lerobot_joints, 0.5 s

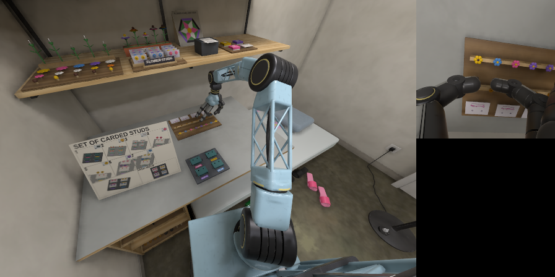R joints 21 46 30 76 -20 65 -100, 846 -36 859, -2 5 -100, -35 94 6, 15, tips 0 -20 158, 30 123 158, 0 18 160, -30 124 157. Torso joints 343. Base. Camera 19 186 1496, 67 -15 -72, -22 -98 0
{"j1.pos": 21.5, "j2.pos": 46.0, "j3.pos": 30.3, "j4.pos": 76.4, "j5.pos": -20.2, "j6.pos": 64.6, "j7.pos": -100.4, "grip.pos": 10, "thumb_x.pos": 0.0, "thumb_y.pos": -20.3, "thumb_z.pos": 158.0, "index_x.pos": 30.3, "index_y.pos": 123.3, "index_z.pos": 158.3, "middle_x.pos": 0.0, "middle_y.pos": 17.8, "middle_z.pos": 159.7, "ring_x.pos": -30.3, "ring_y.pos": 124.5, "ring_z.pos": 157.0, "t1.pos": 343.5, "forward.pos": 0.0, "left.pos": 0.0, "turn_left.pos": 0.0}

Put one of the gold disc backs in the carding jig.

{"j1.pos": 21.0, "j2.pos": 51.9, "j3.pos": 33.6, "j4.pos": 69.3, "j5.pos": -25.2, "j6.pos": 68.2, "j7.pos": -119.2, "grip.pos": 10, "thumb_x.pos": 0.0, "thumb_y.pos": -19.9, "thumb_z.pos": 158.1, "index_x.pos": 30.3, "index_y.pos": 124.9, "index_z.pos": 156.7, "middle_x.pos": 0.0, "middle_y.pos": 18.2, "middle_z.pos": 159.7, "ring_x.pos": -30.3, "ring_y.pos": 124.8, "ring_z.pos": 156.7, "t1.pos": 343.5, "forward.pos": 0.1, "left.pos": 0.0, "turn_left.pos": 0.0}
